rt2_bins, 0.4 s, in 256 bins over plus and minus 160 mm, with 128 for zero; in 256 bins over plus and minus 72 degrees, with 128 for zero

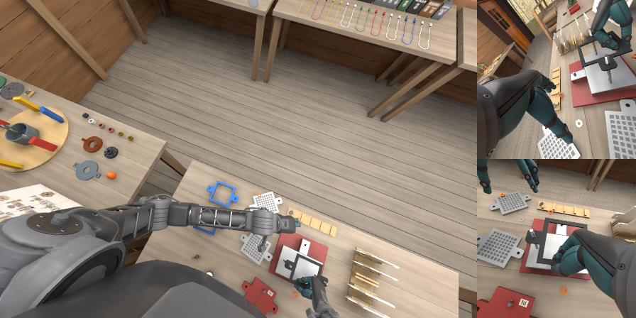R 94 -300 106, -28 37 -88, 91 -19 -37, 0, tips 14 40 125, 21 50 126, 4 48 125, -12 46 121. L 263 -152 138, 0 0 -100, -40 92 0, 96, tips 15 12 123, 21 -106 124, 4 -106 125, -13 -107 122. Base. Camera 208 24 923, 30 15 -94, 44 -90 0

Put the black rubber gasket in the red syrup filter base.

0 128 127 104 128 128 128 255 128 128 128 128 128 128 128 128 128 128 128 128 128 128 128 128 128 128 0 128 128 128 128 128 128 128 128 128 128 128 128 128 128 128
